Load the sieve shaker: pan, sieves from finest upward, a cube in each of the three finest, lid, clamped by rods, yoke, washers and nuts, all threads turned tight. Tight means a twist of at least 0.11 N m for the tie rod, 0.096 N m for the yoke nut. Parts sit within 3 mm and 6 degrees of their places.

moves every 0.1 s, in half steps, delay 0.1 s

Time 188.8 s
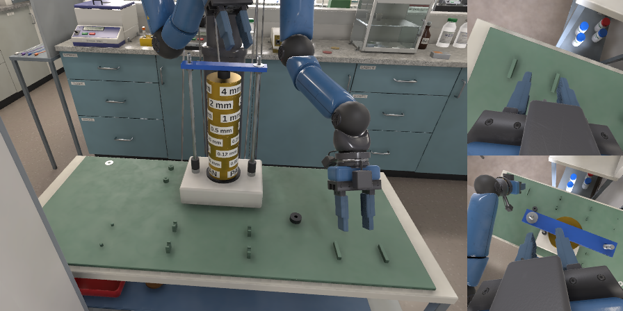C534 R500543420523580444409498459042e449557490 L568618359506582443400500490044e547556469

R406568542501530507500
R408576532504526507500
R408580523507526507500
R408580518508524506500
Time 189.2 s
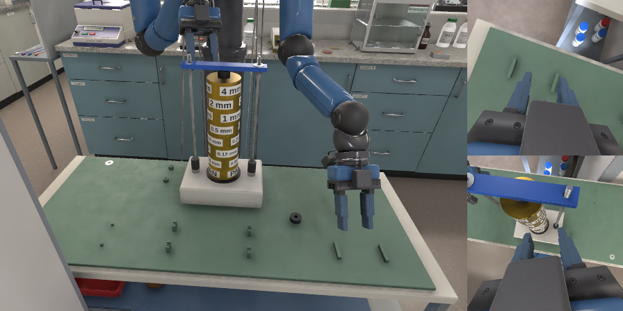C534 R479559428507582443402494479042e431559508 L568618359506582443400500490044e547556469

R409580514508522503500
R409582508507520501500
R409582505506520500500
R411580504506518500500
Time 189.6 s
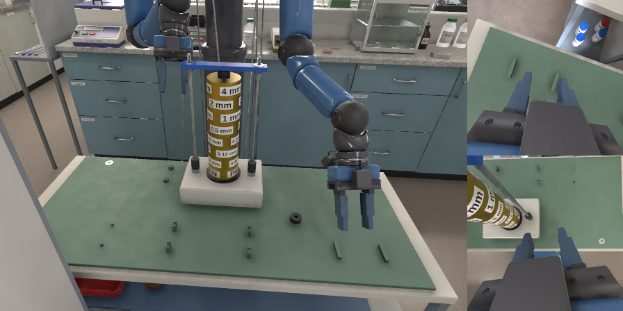C534 R459577430498585448400494494042e422556525 L568618359506582443400500490044e547556469

R411580504507518499500
R409578502506518497500
R408578504506518497500
R409578505504518496500
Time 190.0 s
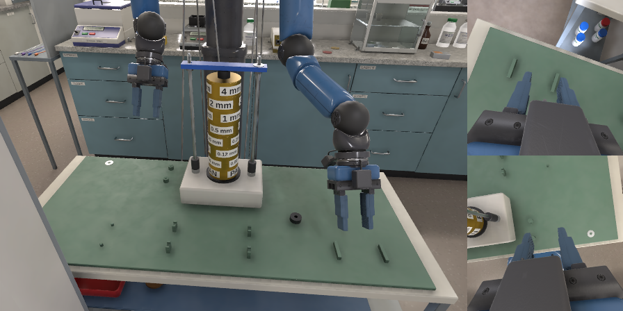C534 R439595431493588453400496507042e428553537 L568618359506582443400500490044e547556469

R409578508504518496500
R408576509503518497500
R409578508503520497500
R411580506504520499500
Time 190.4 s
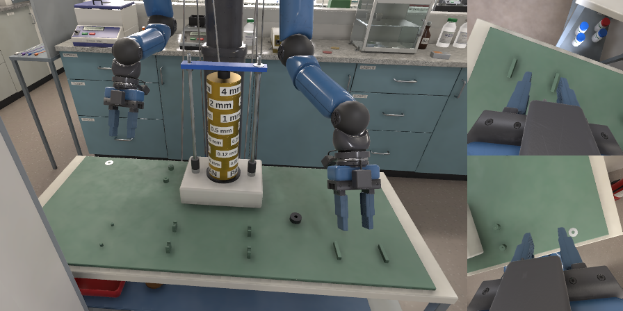C534 R419612433490589456402500522042e441553537 L568618359506582443400500490044e547556469

R424570505504516499500
R443554502503512500500
R466532500503508500500
R486512500
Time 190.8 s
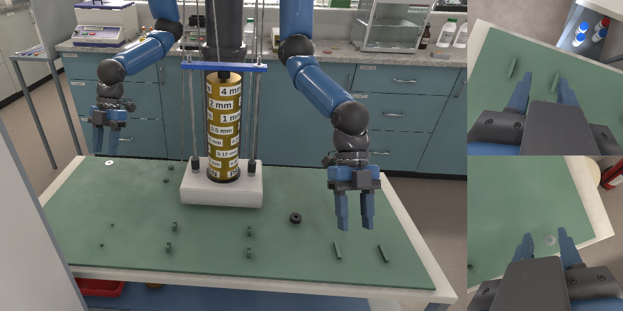C534 R407625434487591460405500531042e445555530 L568618359506582443400500490044e547556469

hold
hold
hold
hold
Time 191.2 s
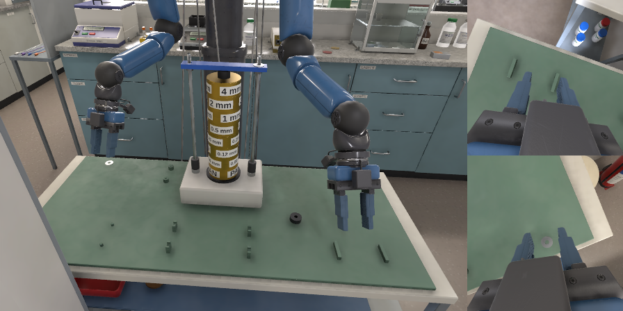C534 R406625434487591460405500531042e445555529 L568618359506582443400500490044e547556469

R503514503
R504526504
R504532504
R501530501
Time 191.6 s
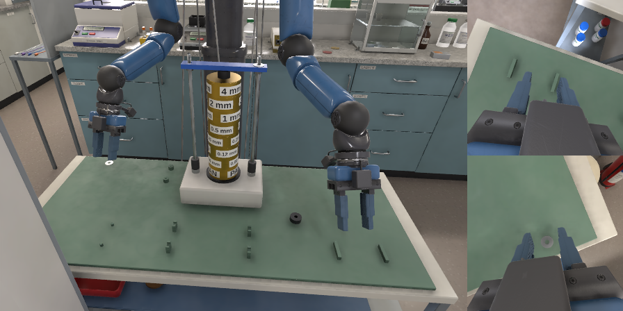C534 R407630435487591460405500531042e445555529 L568618359506582443400500490044e547556469

R500524500
R500514500
R500506500
R500502500500502500460
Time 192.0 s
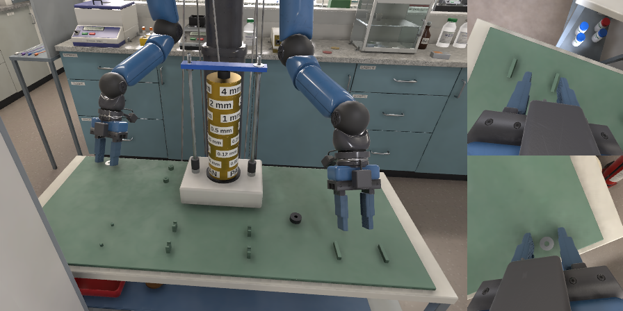C534 R407633435487591460405500531042e444555528 L568618359506582443400500490044e547556469

R500502500500502500460
R500502500500500500460
hold
R500502500500500500465
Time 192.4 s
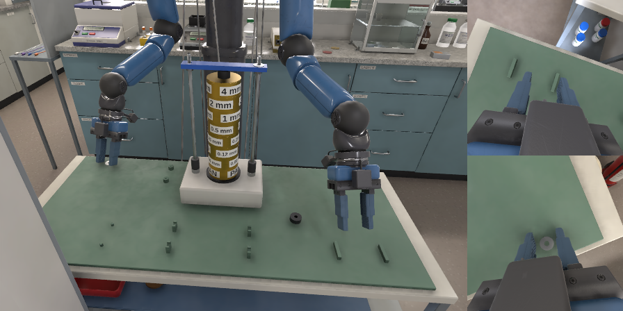C534 R407633435487591460405500532022e445555529 L568618359506582443400500490044e547556469

hold
R501498499 L500500503500500500504
R501480496 L501500516
R504456484497498500500 L504498533
